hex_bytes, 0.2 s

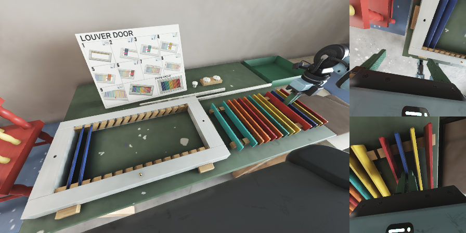R 518 374 390, 0 100 0, 96 0 28, 5. L -396 229 29, 0 100 0, 96 0 28, 110. Base. Camera 1258, 0 77 63, 100 0 0

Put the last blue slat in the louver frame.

8007FF7E2800800800FFF800800800800800800000800800800
